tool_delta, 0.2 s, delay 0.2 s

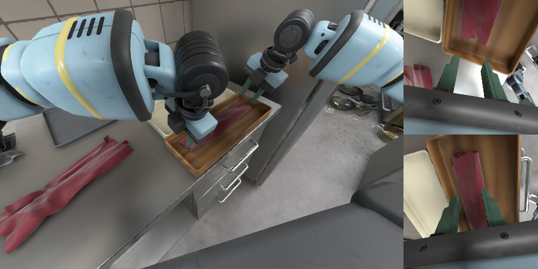R 162 293 439, -22 95 23, 65 31 -69, 34. L -44 293 253, -20 95 22, 65 30 -70, 35. Base. Head -14 49. Camera 400, 0 75 66, 100 0 0

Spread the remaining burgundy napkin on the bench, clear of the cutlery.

R478485477481501500500 L467479479482500500500
